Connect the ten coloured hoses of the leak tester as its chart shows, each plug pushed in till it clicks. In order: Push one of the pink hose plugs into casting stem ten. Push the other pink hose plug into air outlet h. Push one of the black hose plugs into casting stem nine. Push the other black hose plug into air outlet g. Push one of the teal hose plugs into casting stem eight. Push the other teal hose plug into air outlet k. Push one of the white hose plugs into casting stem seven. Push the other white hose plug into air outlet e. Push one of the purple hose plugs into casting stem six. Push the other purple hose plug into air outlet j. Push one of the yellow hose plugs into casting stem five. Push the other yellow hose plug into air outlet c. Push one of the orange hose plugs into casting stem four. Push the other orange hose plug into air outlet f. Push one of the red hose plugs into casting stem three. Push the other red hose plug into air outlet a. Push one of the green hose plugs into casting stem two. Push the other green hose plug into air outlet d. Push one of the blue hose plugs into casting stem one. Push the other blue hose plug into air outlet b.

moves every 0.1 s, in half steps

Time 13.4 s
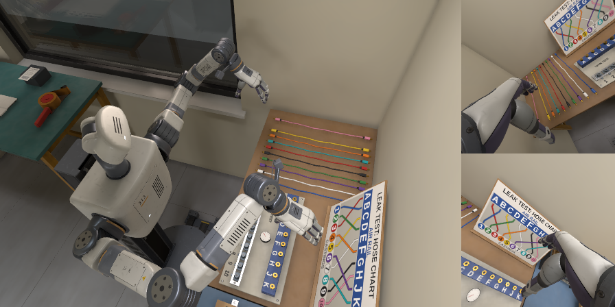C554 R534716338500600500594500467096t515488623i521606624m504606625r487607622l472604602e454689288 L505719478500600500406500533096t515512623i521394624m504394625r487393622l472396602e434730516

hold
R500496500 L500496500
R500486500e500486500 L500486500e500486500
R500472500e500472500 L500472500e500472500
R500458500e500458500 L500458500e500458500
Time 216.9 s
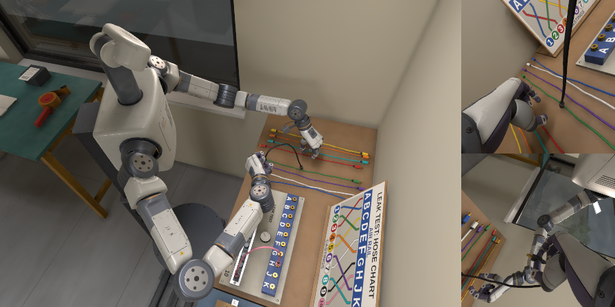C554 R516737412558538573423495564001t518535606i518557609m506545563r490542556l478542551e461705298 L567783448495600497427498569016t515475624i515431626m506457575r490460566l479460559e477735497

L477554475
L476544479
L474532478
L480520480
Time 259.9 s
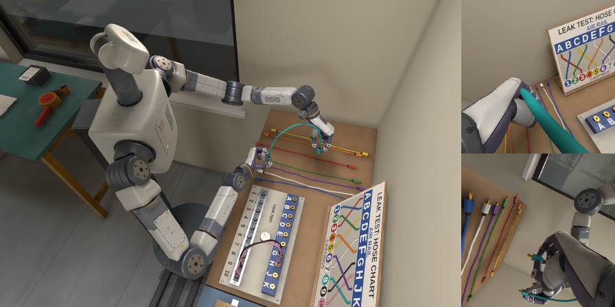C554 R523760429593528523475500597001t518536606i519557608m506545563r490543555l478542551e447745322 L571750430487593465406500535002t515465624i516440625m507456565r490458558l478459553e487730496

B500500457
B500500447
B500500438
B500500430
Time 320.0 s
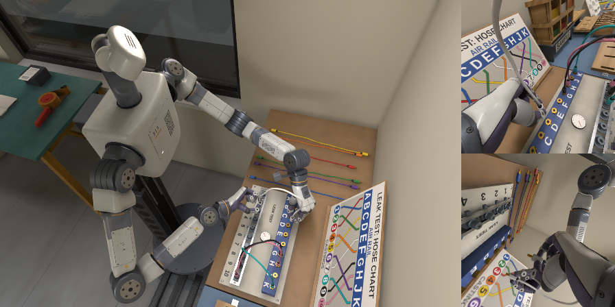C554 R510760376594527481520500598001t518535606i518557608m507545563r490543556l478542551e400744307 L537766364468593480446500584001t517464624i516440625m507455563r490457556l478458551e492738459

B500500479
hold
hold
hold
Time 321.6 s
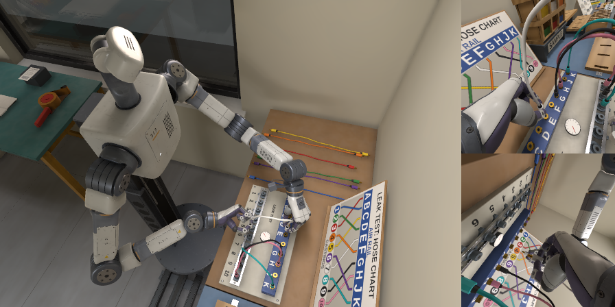C554 R500770358582528451551500586001t518535606i518557608m507545563r490543556l478542551e375753325 L533772359468593481449500586001t517464624i516440625m507455563r489457556l478458551e491741456

R476546455499532502500 L500522500
R481550464500526500500 L497520500500502500500
R490550478500516500500 L497518500
R498550490 L500514500
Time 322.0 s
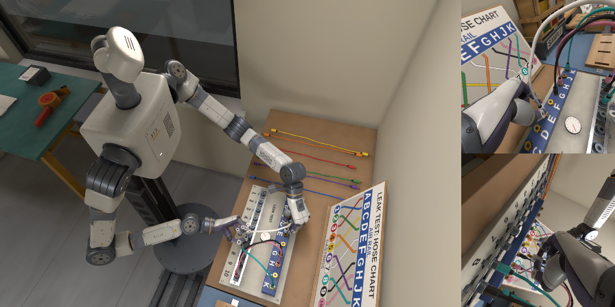C554 R496779350573528437566500575001t518535606i518558608m507545563r490543556l478542551e367757341 L533776360468593481449500586002t517464624i516440625m507455563r489457556l478458551e490742456

R504540495 L500512500
R504532498 L500510500t500487496
R503518500
hold
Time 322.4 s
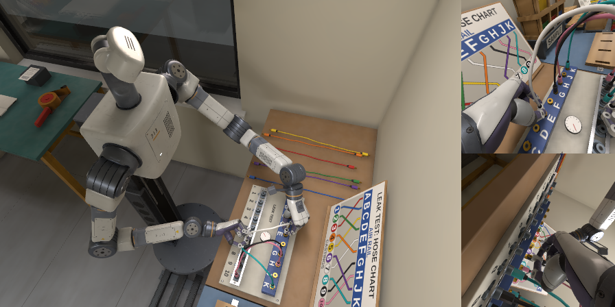C554 R496785350572528437566500575001t518535606i518558608m507545563r490543556l478542551e367759346 L533778359468593481449500586002t516464624i516440625m507455563r489457556l478458551e490742456

hold
hold
hold
hold
R500498500
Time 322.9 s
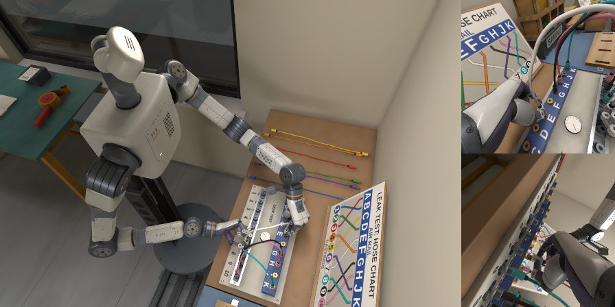C554 R496785350572528437566500575001t518535606i518558608m507545563r490543556l478542551e367759346 L533778359468593481449500586001t516464624i516440625m507455563r489457556l478458551e490742456

hold
hold
hold
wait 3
Lt502486495
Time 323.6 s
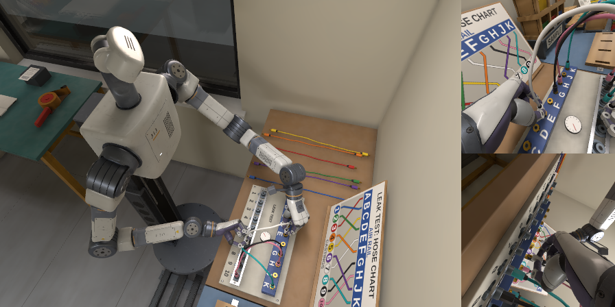C554 R496785350572528437566500575001t518535606i518558608m507545563r490543556l478542551e367759346 L533778360468593481449500586001t515464624i516440625m507455563r489457556l478458551e490742456

hold
L500502500
R498508499503500500500 L500508500
R496514499506500500500 L498512499500500497500
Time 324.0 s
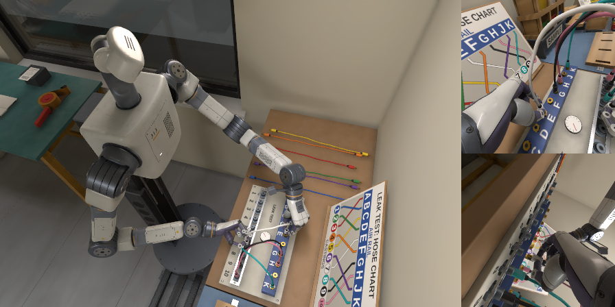C554 R496786350572528437566499575001t518535606i518558608m507545563r490543556l478542551e367759346 L533779360468593481449500586001t516464624i516440625m507455563r489457556l478458551e490742456

R496514499 L498512499
R497508500
R500510500503500500500 L500508500
R500514500 L500510500
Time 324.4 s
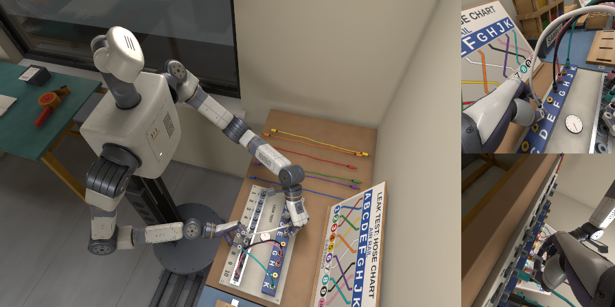C554 R496788350572530438566497575001t518535606i518558608m507545563r490543556l478542551e366759349 L533780359469593481449501586001t516464624i516440625m507455563r489457556l478458551e489743456

R500512500 L499510502501500498500
R498506499502500501500
L500502500
Lt502490497i501511497
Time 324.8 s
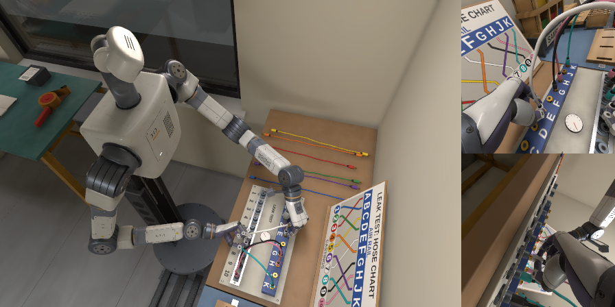C554 R496789350572530438566497575001t517536606i518558608m507545563r490543556l478542551e366759349 L533781360469593481449501586001t516464624i516440625m507455563r489457556l478458551e489743456

Lt501494498i500507498
Lt501496499i500506499l501500501
Lt501495498i501508498m500500501r500500501
Lt501495499i501507498
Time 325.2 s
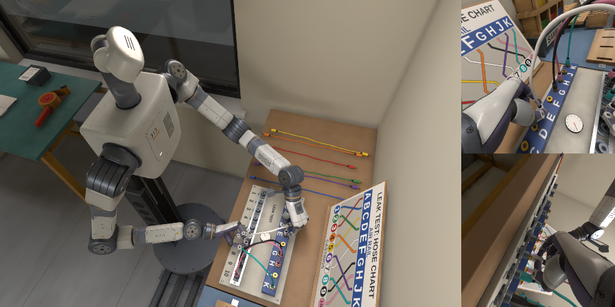C554 R496789350572531438566497575001t517536606i518558608m507545563r490543556l478542551e366759349 L533781359469593481449501586002t516464624i515439626m507455563r490457557l478458551e489743456

Li501508498l500501501
Li501507498
Lt501493498m500501501
Lt501486495i502514495r500501501
L499502502497500500500t502477490i504523490
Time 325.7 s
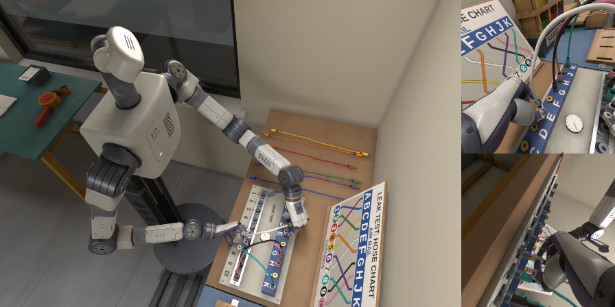C554 R496789350572531438566497575001t517536606i518558608m507545563r490543556l478542551e366759349 L533781359469593481449501586001t516464624i516440625m507456564r490457558l478459552e489743456

Lt503474488i505526488r500500499
Lt502482493i502519492m500499499r500499498l500499499
Lt503485494m500499498
Lt504484494
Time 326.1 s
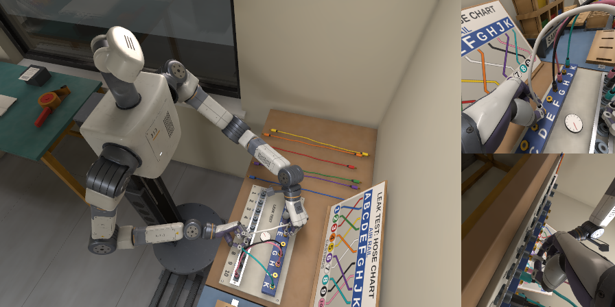C554 R496789350572531438566497575001t517536606i518558608m507545563r490543556l478542551e366759349 L533781360469593480449502586000t515463624i516440625m507455564r490457556l478458551e488744457

Rt505525481i507473478 Lt504479492i504522491
hold
L500502500t503483494i503518494
R498510496501500498500 L500510500i503518493
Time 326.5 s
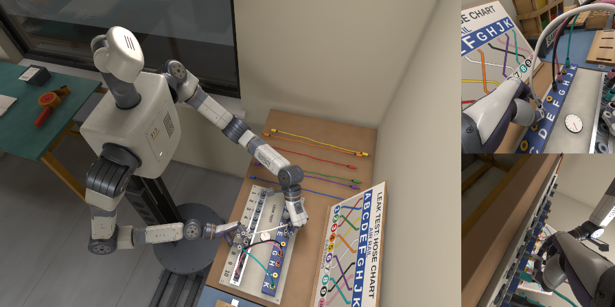C554 R496789350572531438566497575001t517536606i518558608m507545563r490543556l478542551e366759349 L533781360469593480449502586001t515463624i516440625m507455563r490457556l478458551e488744457

R498518493504500498500 L499520502
R497524492 L497526503t503479491i504522490
R496526489 L497528503t503475489i505526488
R495528488 L499530504t504471487i506529486
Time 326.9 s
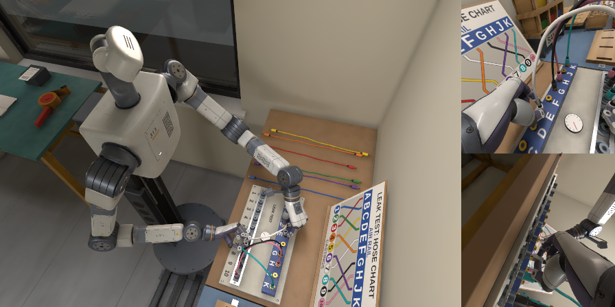C554 R496790349573530439565494575000t517536606i518558608m507545563r490543556l478542551e366759352 L532783360470593479449503586000t516463624i516440625m507455563r490457556l478458551e488744456

R495530488 L499534504t504468484i507533483
R495532485 L497536503t504465481i508536480
R495534485 L497536500t503464479i508537478
R496534483 L497536503t503464480
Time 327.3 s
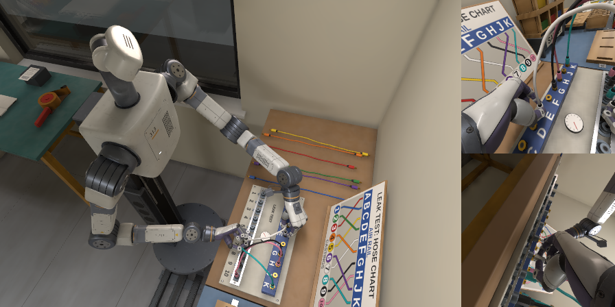C554 R495791349574530439565493575000t515537605i518560608m507545563r490543556l478542551e365759353 L532783360471593478449504586000t518462623i516440625m507455563r490457556l478458551e487744456

R497532482t506523484i507471479 L498536506
R495530482 L500534506
R492524485
R494524489 L500528503
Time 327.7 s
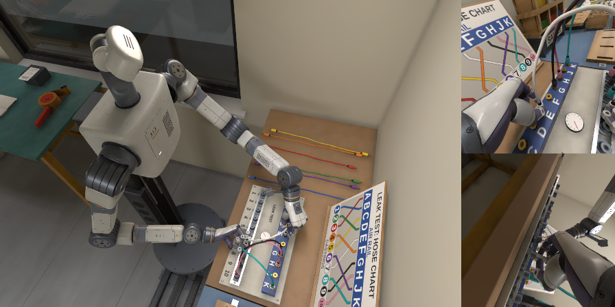C554 R495793349573530439565493575000t514539604i518562608m507545563r490543556l478542551e365760354 L533784360470593478449504586000t520460622i516438625m507455563r490457556l478458551e487745457

R497522492 L497522500
R499522492 L498516499
R501518490 L498510499
R501510493 L498510499
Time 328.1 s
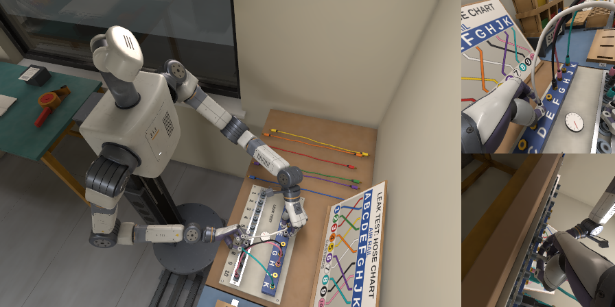C554 R495793349573531439566494575000t513539604i518561608m507545563r490543556l478542551e366760355 L533784360470593479449503586000t519460622i515438625m507455563r490457556l478458551e487745456

R503502497
R503500497 L498510499
hold
hold
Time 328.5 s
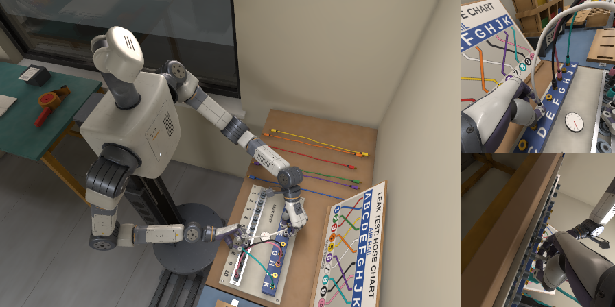C554 R495793349572531439566495575000t515538605i518561608m507545563r490543556l478542551e366760353 L533784360470593479449503586000t519460623i515439625m507455563r490457556l478458551e488745457

Rt505518488i505476485 Lt501473487i506531486
Rt502507496i502491496 Lt500491497i502511497
R501504496t500499500i500501500 Lt500501500i500499500
Rt500497500i499503500 Lt500503500i500497500
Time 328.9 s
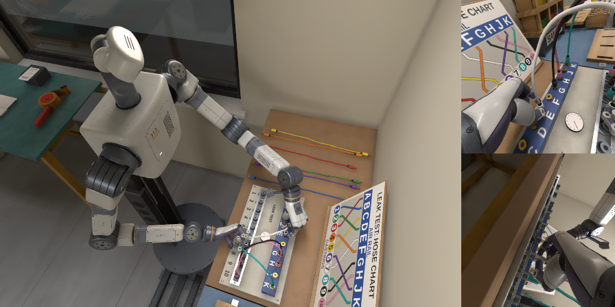C554 R496793349573531439566495575001t515537605i519561608m507545563r490543556l478542551e366759353 L533784360470593479449503586000t519461623i515437626m507455563r490457556l478458551e488745457

Rt500495502i499505500 Lt500503500i500497500
Rt501490501i499507499m500499505r500500503l500498503
Rt501492501i499507499m500498507r500499504l500499503
Rt502495500i500503499m500499509r500498507l500499504 L500500500t499505501i500501500m500501503r500501502l501501502
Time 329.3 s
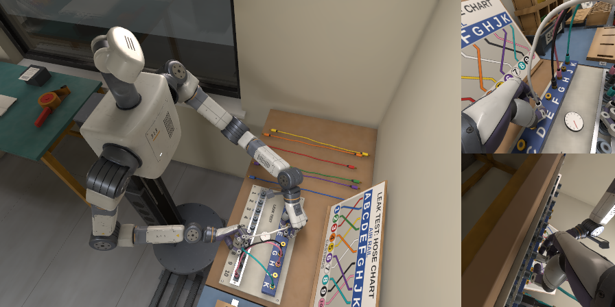C554 R496793348572531438566495575013t515528606i517568608m507543567r490542558l478541553e366760353 L533785360469593480449502586004t519464623i515434626m507455563r490457556l478458551e487745456

R497498503i500499500m500500503r500499504 L503498503t497506501m500501506r500503504l500501503
R487496512m500500503r500501504l501498504 L519488512m500501504r500502506l501502505
R475492523m499501504r500500502 L538476523
R461484541502498504500i500499500m500500503r500500502l501499503 L562454536502504501500m500500502r500499503l501501503
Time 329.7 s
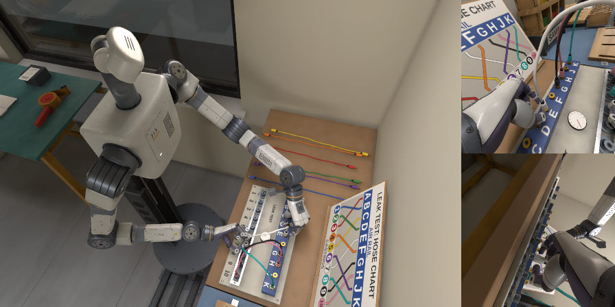C554 R493793351572531439566495575014t517527606i517568608m506543572r490542564l479539558e363759355 L536783362469593480449502586009t517469624i515435626m507456567r490460562l478460556e489743457

R460474555505498510500 L575438548502508501500t499501501r500500502l501501502
R476468561511494521500r500499501 L580436573502508501500r500500502l500500502
R498468560517490529500r500499501 L571452598502508504500t499501500m499500502r500500502l500500502
R511468557519488536500 L557470622502506504500r500500502
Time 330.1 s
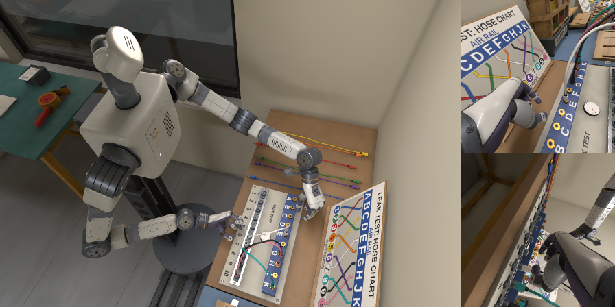C554 R488787362570543444564497577013t517527606i517567608m507543574r490540565l479539559e363756342 L550772375468593483454500589010t516471625i516435626m507456569r490459564l478461558e497735462

R512470559519486538500r500500501 L544484635502506501500m500500502
R510470562519486538500 L523492643500504497500m500500502
R510470562519486538500 L505494646498504493500m500500502
R511470560519488538500 L475498643496506486500m500500502
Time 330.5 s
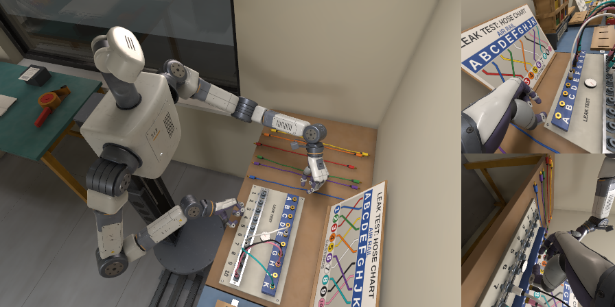C554 R490782374561566456556503583013t517527606i517567608m507543574r490540566l479539559e381757329 L556769402468593484456501590010t516471624i516435626m506457572r490459566l478461559e497737480

R514472560519486538500 L449500636496510478500m500500502
R514476560521486537500 L424504625494510473500m500500502e414526646
R514478560521488537500 L410506620494510471500
R514480560519488538500 L404508615494510471500
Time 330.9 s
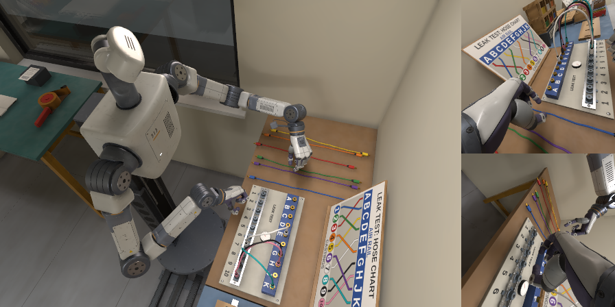C554 R492778386545585471548505588013t517527606i517567608m507543574r490540566l479539559e399760330 L544769428484597482463511592010t515471624i516435626m506457574r490460566l478461559e481742508

R514482560519488538500 L401508615494512468500
R515484556519488536500 L406508609494510471500
R513486552519490533500 L412508603495510472500e378446617
R512488547516490530500 L418508596494510473500
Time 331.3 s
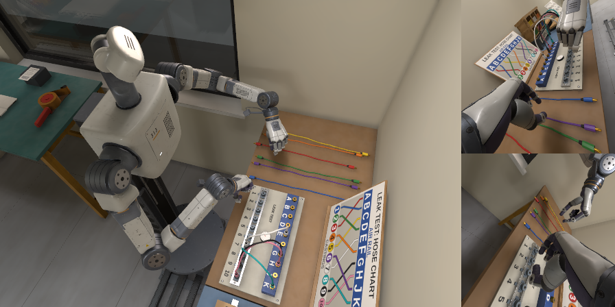C554 R493775398524596485539504592013t517527606i517567608m507543574r490540566l479539559e416760337 L526771449504598479473521594010t515471624i516435626m506457574r490460566l478461559e457736533

R511490545515490529500 L419508592494510473500e368466562
R511490542513490525500e559490518 L425508588494508476500e355502522
R511490539513492525500e560480502 L427510585496506478500e354510502
R509492535511492523500e556476494 L436508579496506480500e374500495
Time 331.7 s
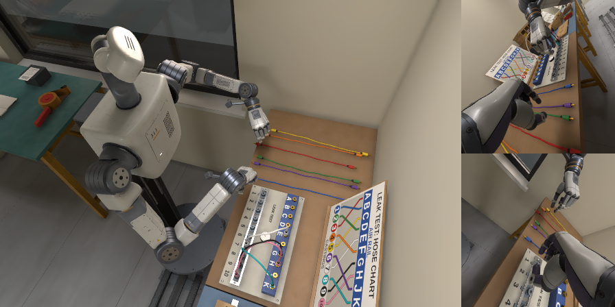C554 R495774406509599494533502594013t517527606i517567608m507543574r490540566l479539559e428758340 L513771465518595475482528594010t515471624i516435626m506457574r490460566l478461559e430732541

R509494529511494521500e547480498 L443508567496506483500
R507496522508496515500e530488502 L459508549498504487500
Re514494502 L479506527
hold
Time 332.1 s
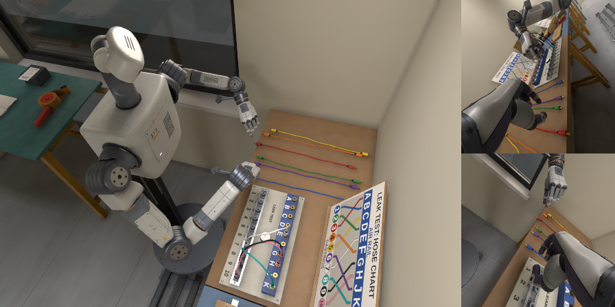C554 R496772411497600500529501596013t517527606i517567608m507543574r490540566l479539559e435755341 L503772476528592472488532594010t515471624i516435626m506457574r490460566l478461559e414731539

hold
R500500500
L503500497
L520498475502498507500
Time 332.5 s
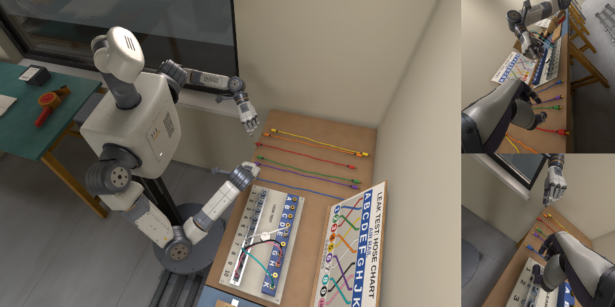C554 R496772412497600501529500596013t517527606i517567608m507543574r490540566l479539559e435755340 L503773477528592473488532594010t515471624i516435626m506457574r490460566l478461559e414731539

L543496448502496515500
L569494419504494522500
L582492407503492527500
L583490403505492528500e661498487
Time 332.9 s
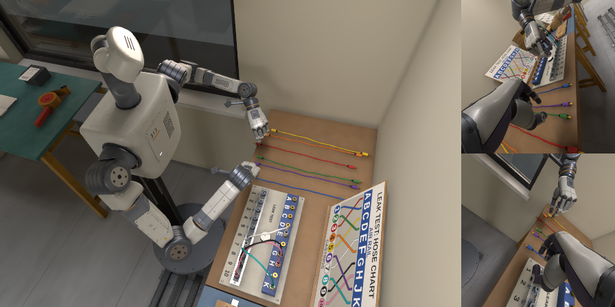C554 R495772412497600500529501596013t517527606i517567608m507543574r490540566l479539559e435755341 L514772463516596475481527594010t515471624i516435626m506457574r490460566l478461559e436732541

L579490407504492525500e647506467
L578490409504490525500e632524438
L584492398505490528500e626546403
L591490391505490531500
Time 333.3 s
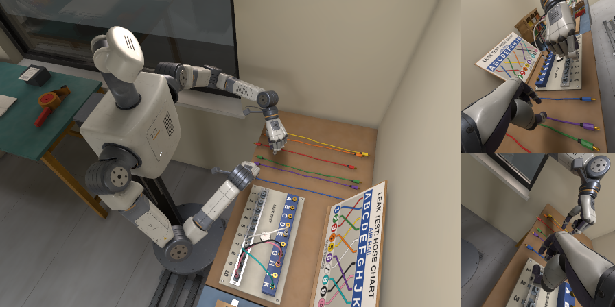C554 R495772412497600500529501596013t517527606i517567608m507543574r490540566l479539559e435755341 L529770445499598479471520594010t515471624i516435626m506457574r490459566l478461559e463737530

L595490386505490531500
L595490383506490529500
L592490384506490529500
L580492382506490527500
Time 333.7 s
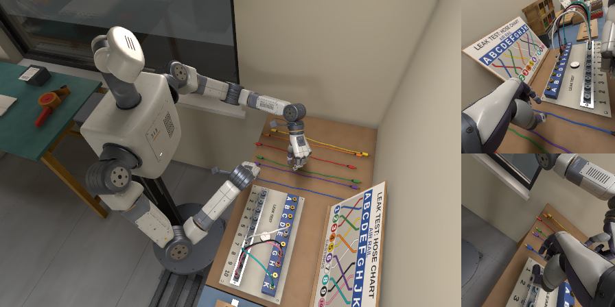C554 R496772412497600500529501596013t517527606i517567608m507543574r490540566l479539559e435755341 L547769423479596482462509592010t515471624i516435626m506457574r490459566l478461559e487739503

L564494375504492522500
L541498366503492518500
L514502363501494511500
L491506365502496504500
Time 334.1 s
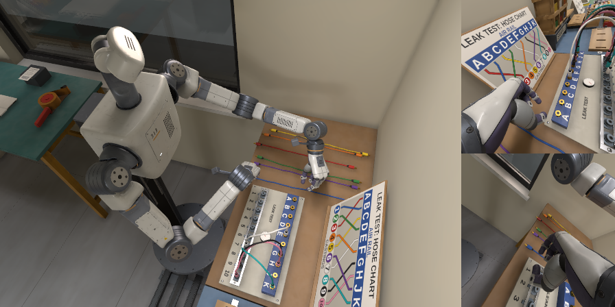C554 R496772412497600500529501596013t517527606i517567608m507543574r490540566l479539559e435755341 L556768398466592483457501590010t515471624i516435626m506457574r490460566l478461559e499734477

L476508373500496500500
L468510382
L464516396498496499500
L460522412498494499500
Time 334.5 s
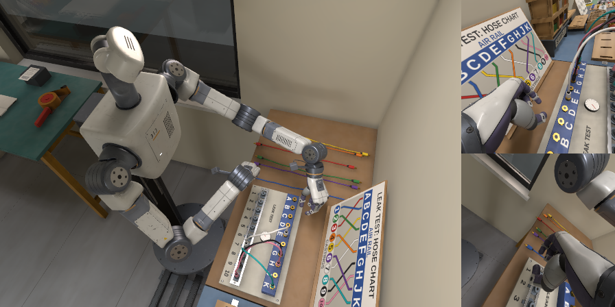C554 R495772412497600501529500596013t517527606i517567608m507543574r490540566l479539559e435755341 L550770374466592483455500589010t515471624i516435626m506457574r490460566l478461559e499733461

L452534436500492500500
L448540457500490500500
L448540468
L454534473498494499500
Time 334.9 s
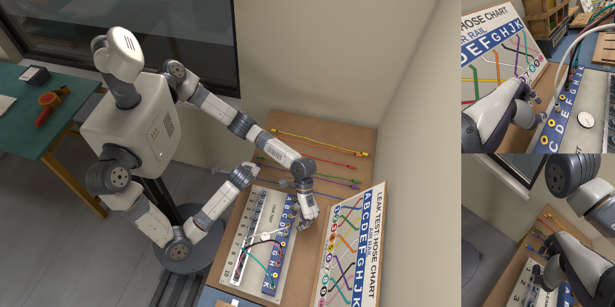C554 R495772412497600501529500596013t517527606i517567608m507543574r490540566l479539559e435755341 L541777363467592481450500587010t515471624i516435626m506457574r490459566l478461559e494738457

L462528477
L468522482
L475516486
L482512490
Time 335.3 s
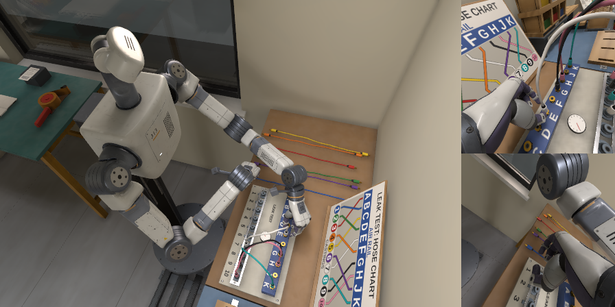C554 R495772412497600501529500596013t517527606i517567608m507543574r490540566l479539559e435755341 L534782360467592480449500586010t515471624i516435626m506457574r490459566l478461559e490742456

L491506495
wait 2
L500500500
hold
Lt499496500i500506500
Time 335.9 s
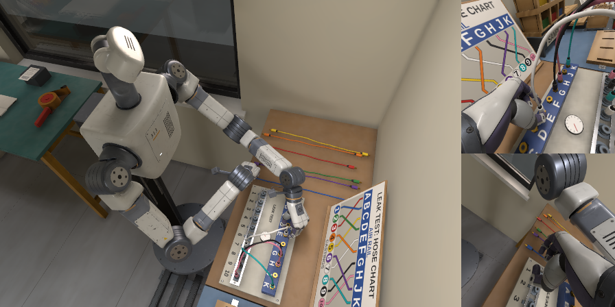C554 R495772412497600501529500596013t517527606i517567608m507543574r490540566l479539559e435755341 L533782359467592480449500586010t515471624i516435626m506457574r490460566l478461559e490742456

hold
Lt500496500i501506500
Lt500496500i501506500
Lt501497499i501506498
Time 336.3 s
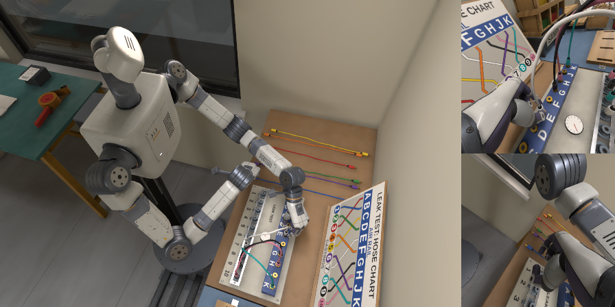C554 R495772412497600501529500596013t517527606i517567608m507543574r490540566l479539559e435755341 L533782359467592480449501586004t515468624i516440626m506457574r490459566l478461559e490742456

Lt502481493i503520491m500500498r500500498l501500499
Lt504467485i506533482m500500497r500500497l501500497
Lt505461479i508537477m500500497
Li508536478m500500497r500500497l501500497
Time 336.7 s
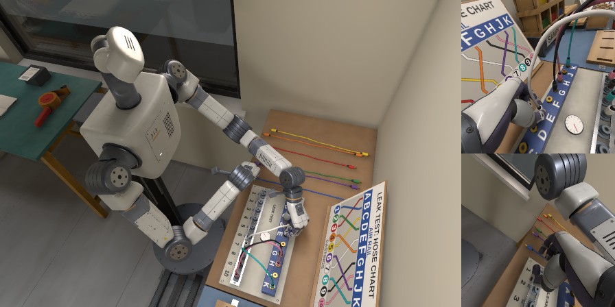C554 R495772412497600501529500596013t517527606i517567608m507543574r490540566l479539559e435755341 L533782359467592480449500586000t515465624i516444625m506457572r490460563l479461557e490742456

Lt505467484i506532482m500500497r500500497
Lt504475490i504525488m500500497l500500498
Lt504483494i503518493m500500497r500500497l500500498
Lm500500497l500500498
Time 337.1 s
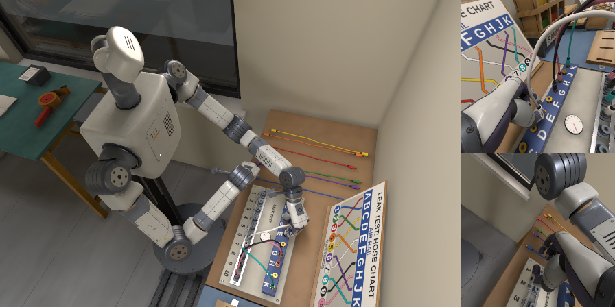C554 R495772412497600501529500596013t517527606i517567608m507543574r490540566l479539559e435755341 L533782359467592480449500586000t515465623i518443625m506456568r490460560l479461554e490742456

Lt503483494m500500497r500499497l500499498
L497504500501500498500
L495508503m500500497r500499498l500499498
L493514505503500500500
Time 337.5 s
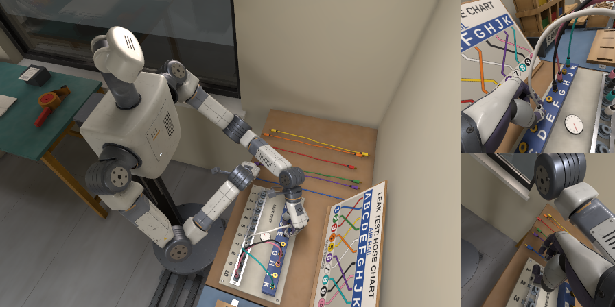C554 R495772412497600501529500596013t517527606i517567608m507543574r490540566l479539559e435755341 L533783359468593480449501586000t515465623i518443626m506456565r490459557l479460552e489743456

L495520506t504480492i502522490m500499498r500499499l500499499
L496524505t504476490i502526487
L499526507t504473488i504528485r499499499
L498528509t505470485i506531483m500499500r499499499l500499500
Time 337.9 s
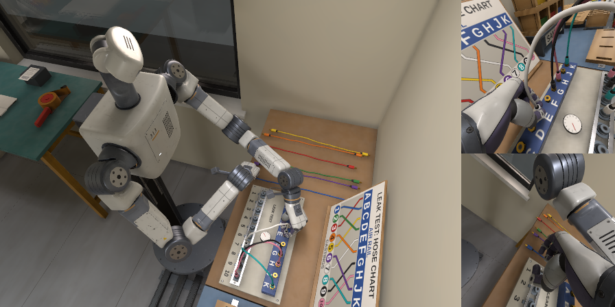C554 R495772412497600501529500596013t517527606i517567608m507543574r490540566l479539559e434755340 L532784359468593481449500586000t517459622i518450623m506455563r490458556l478459551e489743456

L502524507t503470484i506529481
L505516510t503469483i506531480
L505514512t498507503i499498503m500502512r500502510l501503509
L507514514
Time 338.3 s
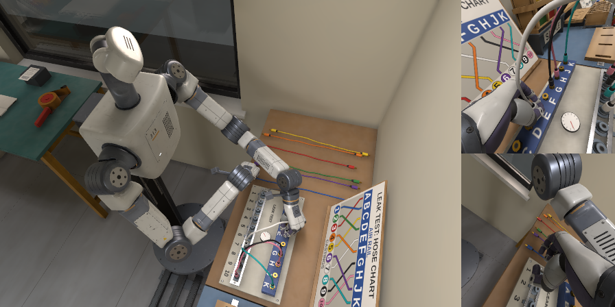C554 R495772412497600501529500596013t517527606i517567608m507543574r490540566l479539559e434755340 L531786359468593481449500586000t516459622i517449624m506456564r490458558l478459553e488744456

L511514512t499501501i499500500
L510514506t501481493i503518491m500499502r500500501l501500500
L510512504t504466484i506532481m500500498r500500497l501500497
L509506505t505461478i508537475m500500497
